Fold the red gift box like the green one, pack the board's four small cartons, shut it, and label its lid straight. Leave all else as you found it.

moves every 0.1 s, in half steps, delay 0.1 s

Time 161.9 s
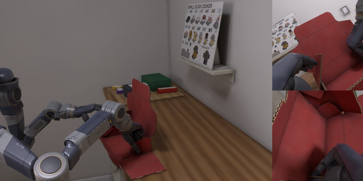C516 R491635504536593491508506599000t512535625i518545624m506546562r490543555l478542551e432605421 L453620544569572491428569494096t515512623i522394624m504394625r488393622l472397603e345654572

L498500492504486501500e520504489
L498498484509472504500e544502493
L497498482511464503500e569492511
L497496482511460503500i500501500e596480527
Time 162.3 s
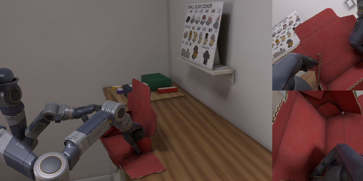C516 R491635504536593491508506599000t512535625i518545624m506546562r490543555l478542551e433605421 L453620543568573504428568487096t515512623i522394624m504394625r488393622l472395602e349654570

L500494485511464501500e606472527
L510492498507482502500e569478513
L517494510501500506500e527490508
L521496517500510506500i500502500
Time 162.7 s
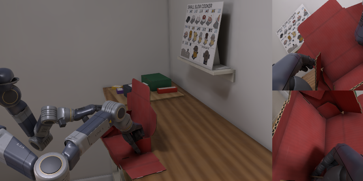C516 R491635504536593491508506599000t512535625i518545624m506546562r490543555l478542551e433605421 L454619542564574521430567477096t515512623i521395624m504394625r488393622l472395602e367650575

L521496519499512504500i500503501
L521498519499514502500i499505501
L519500516500512500500i499506502
L511500510500508500500i500506502
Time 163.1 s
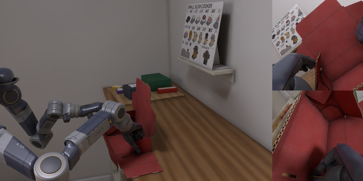C516 R491635504536593491508506599000t512535625i518545624m506546562r490543555l478542551e432605421 L459619545564576514426565483096t515512623i521399625m504394625r488393622l472395602e367649578

R498504500 L506500507500506500500
R498512500
R498518500 Li501500500
R500524500
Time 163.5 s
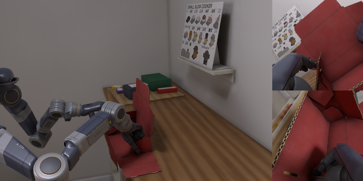C516 R491635504537593492508506600000t511535625i518545623m506546562r490543555l478542551e432606421 L460619547564576512426565486096t515512623i521402626m504394625r488393622l472395602e366648579

R500528500
R501530498t507534485i505474485 Li500500499
hold
hold
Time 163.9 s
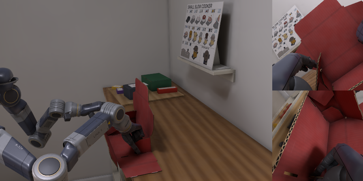C516 R491635504538592492508505600000t511534625i518544623m506545562r490543555l478542551e432606420 L460619547564576512426565486096t515512623i521401626m504394625r488393622l472395602e365648579

L502500500
Li500502501
Li500503501
L504500499i500504501
Li501504501
Li501504501
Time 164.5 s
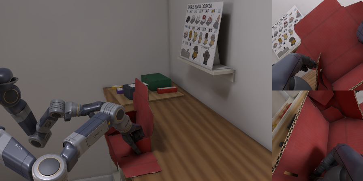C516 R491635504538592492508505600000t511534625i518544623m506545562r490543555l478542551e432607420 L460619546564576512426566486096t515512623i520402626m504394625r488393622l472395602e366648579

Li501504501
hold
Li500504501
Li500504501
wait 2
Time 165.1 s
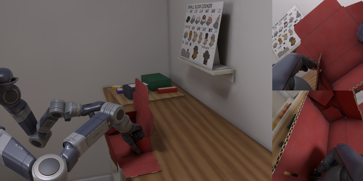C516 R491635504538592492508505600000t511534625i518544623m506545562r490543555l478542551e432607420 L460619546564575512426566486096t515512623i521404627m504394625r488393622l472395602e366648579

Lt501499500
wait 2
Li500502501
Lt500497500
Lt501496501i500502500
Lt500496501i501501500
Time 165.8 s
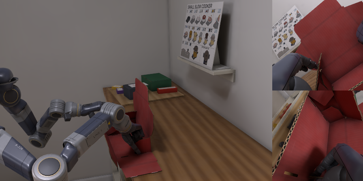C516 R491635504538592492508505600000t511534625i518544623m506545562r490543555l478542551e432607420 L460619546564575512426566486096t516511622i520404627m504394625r488393622l472395602e366648579

Li501499499
Li501500500
hold
Li500502501
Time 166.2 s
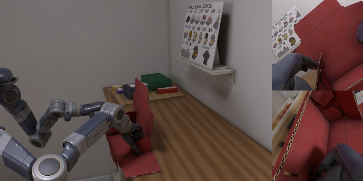C516 R491635504538592492508505600000t511534625i518544623m506545562r490543555l478542551e432607420 L460619546564576512426565486095t515509623i521403626m504394625r488393622l472395602e366648579

Li500501500
Li500499500
Li500498499
hold
Li500498499
hold
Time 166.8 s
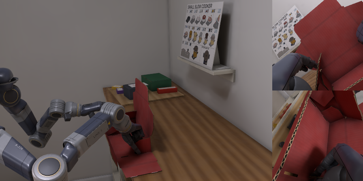C516 R491635504538592492508505600000t511534625i518544623m506545562r490543555l478542551e432607420 L460619546564576512426566486095t515508623i520402626m504394625r488393622l472395602e366648579

Li501499500
Li501500500
Li501501500
Lt501499500
Li501502501
hold
Li500503501
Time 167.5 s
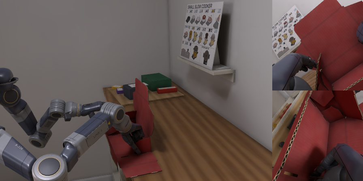C516 R491635504538592492508505600000t511534625i518544623m506545562r490543555l478542551e432607420 L460619546564576512426566486095t516508623i521402626m504394625r488393622l472395602e366648579

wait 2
Lt500499500
hold
L506502500499500504500
L524500498496504524500
L546496494493508547500t499499500
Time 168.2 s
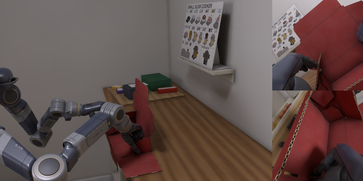C516 R491635504538592492508505600000t511534625i518544623m506545562r490543555l478542551e432607420 L462619546559580511421560486095t516509623i521403626m504394625r488393622l472395602e372645582

L550502485504504555500
L542512479518496553500
L516518483531502548500i501500500
L490520492538516542500t501499501i501499500
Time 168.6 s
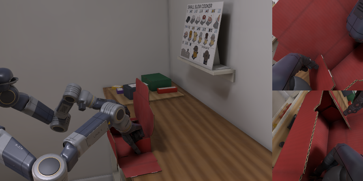C516 R491635504538592492508505600000t511534625i518544623m506545562r490543555l478542551e432607420 L469620544528594517405530489094t514509623i520405627m504394625r488393622l472395602e393631583

R500526500 L477518508526540530500
R500524500 L479514522507562521500t501501501
R500518500 L484512533496574516500t500503500i502506501
R502512500 L490512535493578514500t500504499
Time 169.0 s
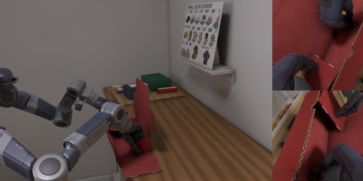C516 R491635504537592492508506600000t511534625i518544623m506545562r490543555l478542551e432606421 L464622546517595524404511526096t515509624i520398625m504394625r488393622l472395602e396626587

R502506500 L502512531492576517500i501507502
R502500500 L514510523491576523500
R500498500 L524510521494574526500
L526508520499572527500i501504501
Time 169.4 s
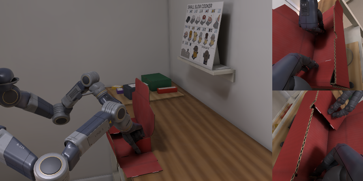C516 R491635504536593491508506600000t511535625i518545623m506545562r490543555l478542551e432606421 L467625552511599508438500579096t515512623i521403627m504393625r488393622l472395602e393621595

R498500500 L526512520507564529500i501502500
L523518519518554529500i501501500
L515530517517532518500i500501500
L503542518512512507500i499502500
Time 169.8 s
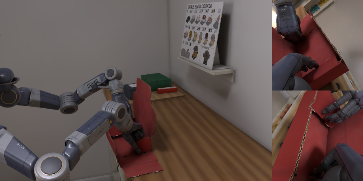C516 R491635504536593492508506600000t511535625i518545623m506545562r490543555l478542551e432606421 L471627555497599514473486595096t515512623i522403626m504393625r488393622l472395602e403609592

L495544514507502502500
L496536507i499503501e493510504
L497524503
L499522504
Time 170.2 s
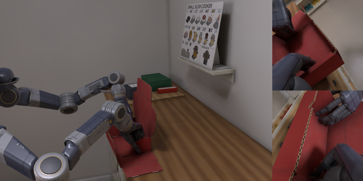C516 R491634504536593492508506600000t511535625i518545624m506545562r490543555l478542551e432606421 L471633557496599516476483596096t515512623i521404627m504394624r488393622l472395602e403609592

L499522504i500499500
Li500498499m500499502
Li500497499
L499520502i500497499
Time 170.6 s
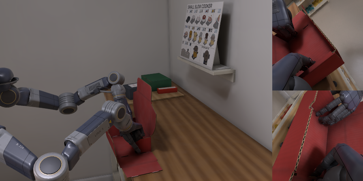C516 R491634504536593492508506600000t510535625i518545624m506545562r490543555l478542551e432606421 L471633557497599515476485596096t515512623i521403626m504394624r488393622l472395602e403610592

L499520502509498504500i499500500
Lm499499502
Lm499498503
hold
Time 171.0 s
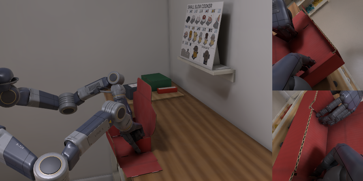C516 R491634504536593492508506600000t510535625i518545624m506545562r490543555l478542551e432606421 L471633557498599515476485596096t515512623i520399626m505395625r488393622l472395602e403610592

Li500503500m498498502
Li500503501m498497502
Li500504501
Li500506502
Li500504501m498496501
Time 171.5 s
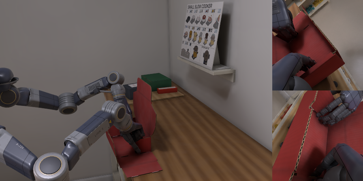C516 R491634504536593492508506600000t510535625i518545624m506545562r490543555l478542551e432606421 L471633557498599515476485596096t515512623i520400626m505395626r488393622l472395602e403610592

Lm498496500
Lm498495500
Li501502500
hold
Li500503501
Lm497495500
Rt509534485i506474483
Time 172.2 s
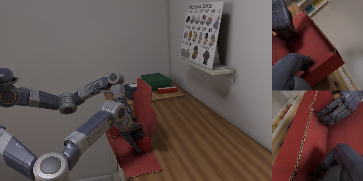C516 R491634504536593492508506600000t510535625i518545624m506545562r490543555l478542551e432606421 L471633557498599515476485596096t515512623i521400626m505394626r488393622l472395602e403610592

hold
L499522502
Li500502500
Lm497495501
Li501501500
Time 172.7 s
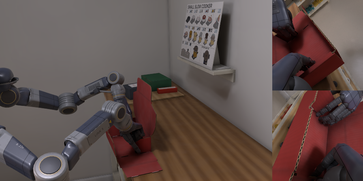C516 R491634504536593492508506600000t511535625i518545623m506545562r490543555l478542551e432606421 L471633557498599515476485596096t515512623i521401626m504394625r488393622l472395602e403610592

Li500503501
Li500504501
Li500504501m497494501
Li501502500
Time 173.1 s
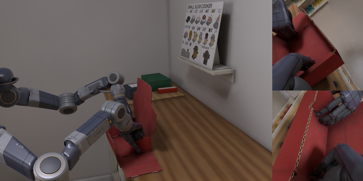C516 R491634504536593492508506600000t511535625i518545623m506545562r490543555l478542551e432606421 L471633557498599515476485596096t515512623i521401626m504394625r488393622l472395602e403610592

Li501502500
Li500501500
hold
Li500503501
Lm498494500
Li500504501
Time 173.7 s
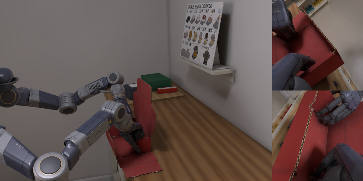C516 R491634504536593492508506600000t511535625i518545623m506545562r490543555l478542551e432606421 L471633557498599515476485596096t515512623i521401626m504394626r488393622l472395602e403610592

Li500504501
hold
hold
hold
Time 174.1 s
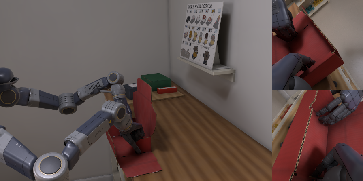C516 R491634504536593492508506600000t511535625i518545623m506545562r490543555l478542551e432606421 L471633557498599515476485596096t515512623i521402626m504394625r488393622l472395602e403610592

hold
hold
Lm497493499
hold
Li499502500
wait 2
Lm498494501
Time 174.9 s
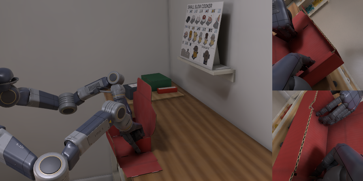C516 R491634504536593492508506600000t511535625i518545623m506545562r490543555l478542551e432606421 L471633558498599515476485596096t515512623i520402626m504393624r488393622l472395602e403610592

hold
Li500503501
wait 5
Li500502500
hold
hold
Lm498493501
hold
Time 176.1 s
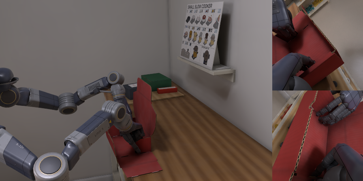C516 R491634504536593492508506600000t511535625i518545623m506545562r490543555l478542551e432606421 L471633557498599515476485596096t515512623i521403626m504394625r488393622l472395602e403610592

hold
Li500503501
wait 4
Lm498493500
hold
hold
Li500502500
hold
Li500501500m498493499
hold
hold
Li500503501
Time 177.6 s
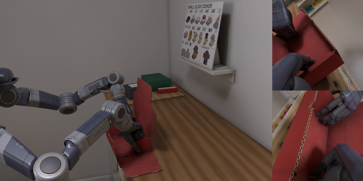C516 R491634504536593492508506600000t511535625i518545623m506545562r490543555l478542551e432606421 L471633558498599515476485596096t515512623i521402626m504393625r488393622l472395602e403610592

hold
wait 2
Li500503501
Lm498494501
Li500501500
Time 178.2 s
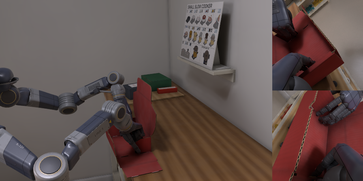C516 R491634504536593492508506600000t511535625i518545623m506545562r490543555l478542551e432606421 L471633558498599515476485596096t515512623i521403627m504393625r488393622l472395602e403610592

Li500499500
Li500498499
Li500498499
Li500499499
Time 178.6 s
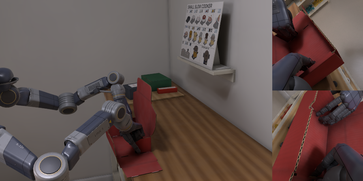C516 R491634504536593492508506600000t511535625i518545623m506545562r490543555l478542551e432606421 L471633558498599515476485596096t515512623i521401626m504393625r488393622l472395602e403610592

Li501496498
Li501494497
Li501492497
Li500491497
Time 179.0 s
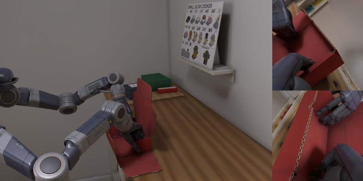C516 R491634504536593492508506600000t511535625i518545623m506545562r490543555l478542551e432606421 L471633557498599515476485596096t515512623i521401626m504394625r488393622l472395602e403610592

Li500492497
Li500493497
Rt508531487i506474484
Rt504516495i503487494 Li500495498
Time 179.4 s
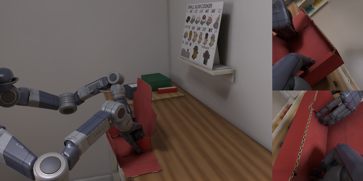C516 R491634504536593492508506600000t511535625i518545623m506545562r490543555l478542551e432606421 L471633558498599515476485596096t515512623i521396625m504393625r488393622l472395602e403610592

Rt500499500i500501500 Li500495498
Rt500498500i500501500
Rt501498500i500503500
Rt501497500i500503500 Li500498499
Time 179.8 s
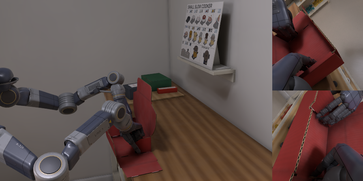C516 R491635504536593492508506600000t510533625i517547624m506545562r490543555l478542551e432606421 L471633558498599515476485596096t515512623i521392623m504393625r488393622l472395602e403610592

Rt502494500i498512501m500499503r500498502l500499502
Rt504486499i498518501r500499504l500499503 Li500499500
Rt504481499i498526501m500499507r500498507l501497504
Rt503481499i499526501m500500504l501499505 Li501500500m497494500
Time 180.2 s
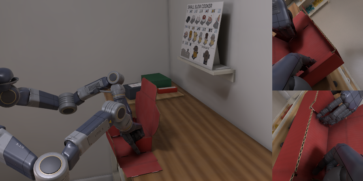C516 R491635504536593491507506600011t512525625i516557624m506544565r490541557l478541552e432606421 L471633558498599515476485596096t515512623i521392623m504393625r488393622l472395602e403610592

Rt501489500i499525500m500500503 Li500502501
Ri500520499m500500505r500500502l500500503
Ri500514499r500500502 Li500502501
Rm500500504r500500502l500500502 Li500503501
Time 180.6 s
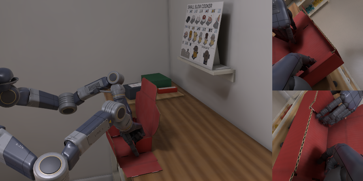C516 R491635504536593492508506600043t515508624i515587625m506544570r490540563l478539557e432606421 L471633558498599515476485596096t515512623i521392623m504393625r488393622l472395602e403610592

Rr500500502
Ri501500500l501500501 Lm498495500
Ri501498501r500500501
R500484500i501496501 Li500503501
R500458500i500495501e511470501
